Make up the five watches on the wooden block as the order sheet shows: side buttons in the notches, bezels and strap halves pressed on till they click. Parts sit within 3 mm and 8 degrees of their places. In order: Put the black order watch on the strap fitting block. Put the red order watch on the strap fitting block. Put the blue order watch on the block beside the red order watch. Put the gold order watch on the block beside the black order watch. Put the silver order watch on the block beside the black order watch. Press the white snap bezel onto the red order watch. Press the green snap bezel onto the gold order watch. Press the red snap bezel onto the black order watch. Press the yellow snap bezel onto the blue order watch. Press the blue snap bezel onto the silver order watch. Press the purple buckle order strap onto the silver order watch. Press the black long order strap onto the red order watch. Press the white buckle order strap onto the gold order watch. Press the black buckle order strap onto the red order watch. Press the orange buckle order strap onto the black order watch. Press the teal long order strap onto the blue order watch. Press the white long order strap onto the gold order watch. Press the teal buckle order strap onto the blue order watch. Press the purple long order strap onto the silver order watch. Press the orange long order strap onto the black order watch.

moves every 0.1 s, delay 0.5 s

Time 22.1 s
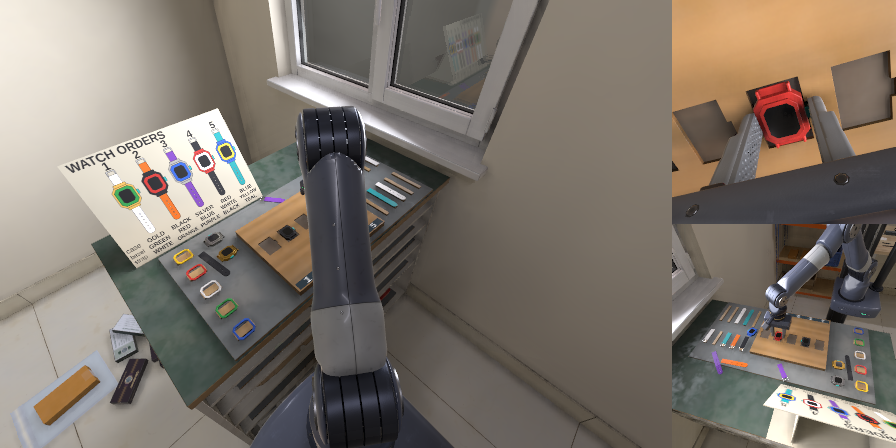C546 R490658418500600500570499572041e499557345 E457546

hold
hold
hold
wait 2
R500499499
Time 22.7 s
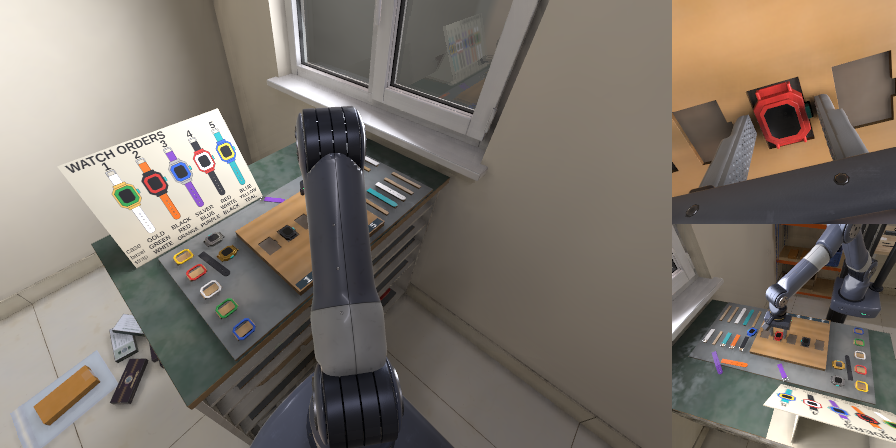C546 R490658417500600500570499572052e499557345 E457546

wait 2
R504487503500501500500
R510476510500503500500
R523481525500507500500
R536494540500511500500
R542500546500512501500
R539501542500511501500
R530503532500509500500
R523505524500506499500
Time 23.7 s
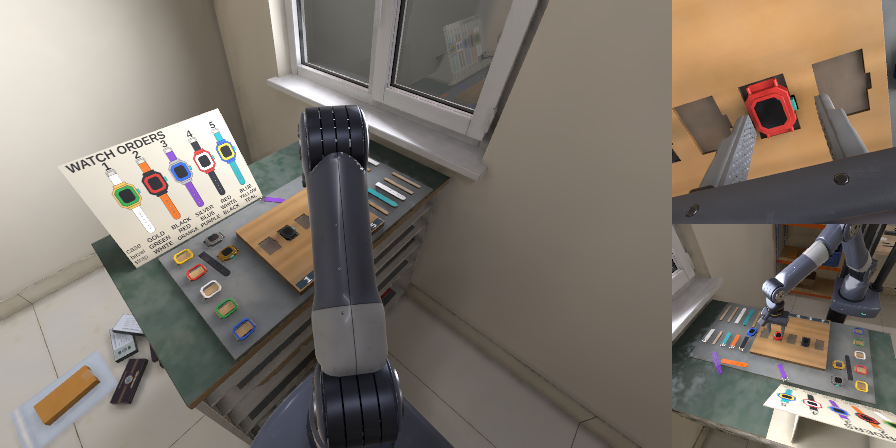C546 R493652421500600500572499569052e500556345 E457546

R511503512
R503501503501501500500
R500499499
hold
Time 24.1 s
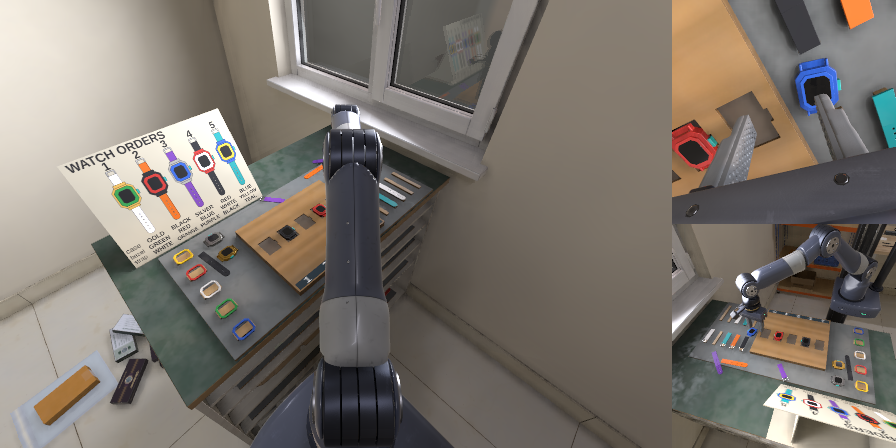C546 R510652439499600500583501556052e508571356 E457546

R500501499
R501511499500501500500
R501521498500503500500
R501521498
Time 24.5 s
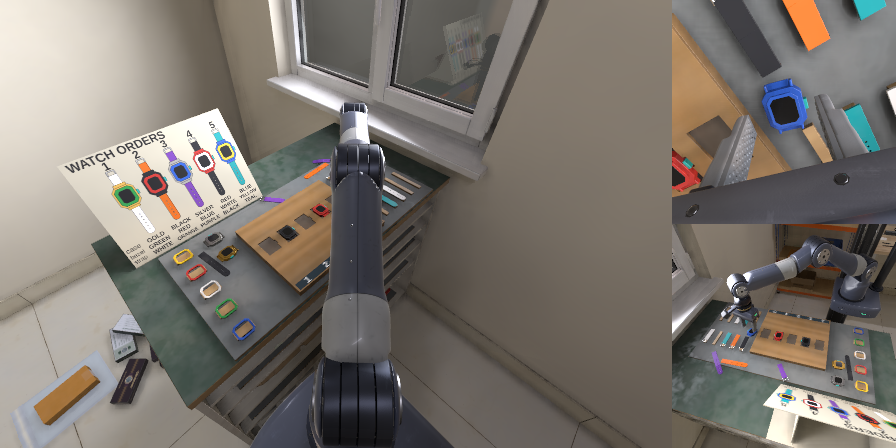C546 R514653444500600500585500553052e511580361 E457546

R500512499
R500506498
R500502499
hold
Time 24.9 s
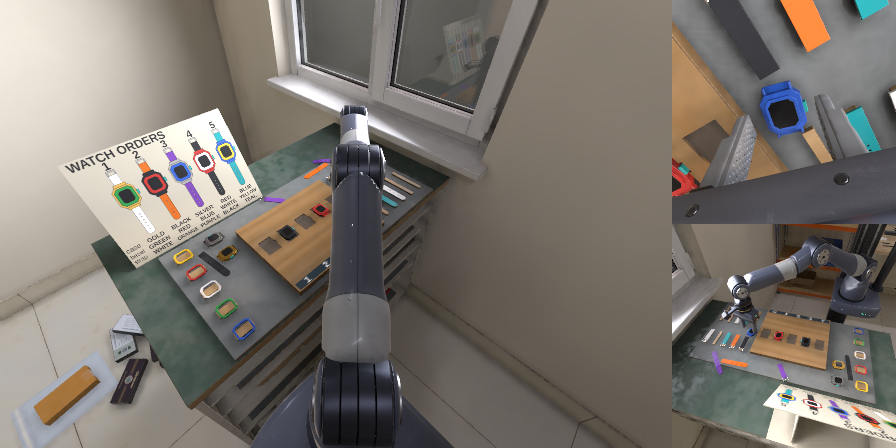C546 R514657444500600500586500551052e511581361 E457546

hold
R500498499501500500480
hold
hold
